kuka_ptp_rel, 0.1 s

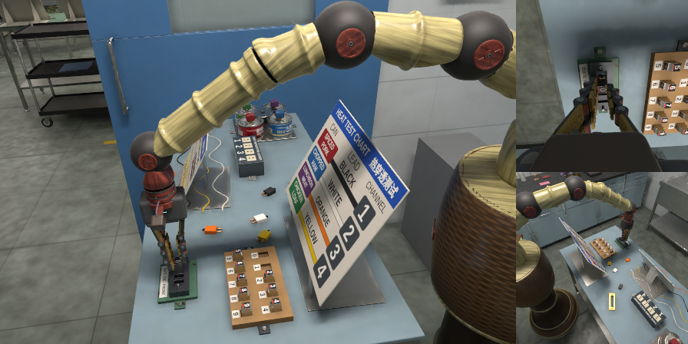R joints -25 65 7 53 0 56 83, 743 341 920, -3 -1 -100, -85 -53 3, 15. Torso joints 351. Base. Camera 274 880 1566, 36 -77 -52, -91 -40 -4

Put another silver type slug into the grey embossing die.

PTP_REL {A1 0.01, A2 0.16, A3 -0.01, A4 -0.13, A5 0.00, A6 -0.02, A7 -0.01}
GRIP(8.3)
